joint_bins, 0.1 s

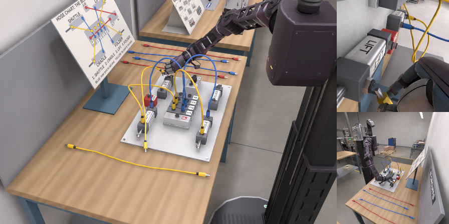R joints 40 57 -97 40 40 55 -27, 496 -448 947, 86 -16 -49, 24 97 9, 3, tips 15 26 105, 15 47 106, 5 38 52, -8 37 47, -18 35 43. Torso joints 872. Base. Camera 392 937 1839, 5 -77 -64, -100 -6 -1

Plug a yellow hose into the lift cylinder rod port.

128 128 128 128 128 128 128 0 128 128 128 128 128 128 128 128 128 128 128 128 128 128 128 128 128 128 128
